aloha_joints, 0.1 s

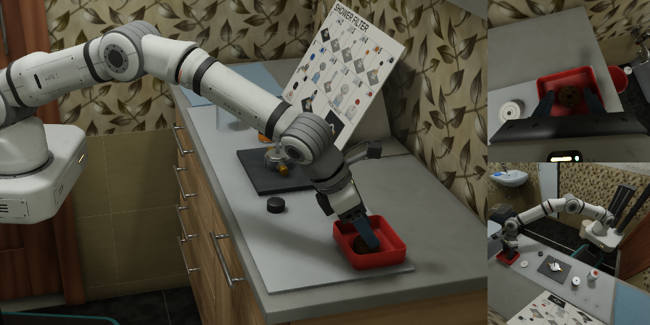R joints 25 60 50 25 45 -48, 835 -293 911, 53 8 -85, 15 -99 0, 58. Torso joints 459. Base. Camera 705 -1374 1604, -8 88 -46, 100 9 0
[0.442, 1.055, 0.872, 0.434, 0.781, -0.841, 0.52, 0.459, 0.000, 0.000, 0.000]

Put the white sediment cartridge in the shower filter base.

[0.438, 1.002, 0.899, 0.451, 0.830, -0.896, 0.55, 0.459, 0.000, 0.000, 0.000]
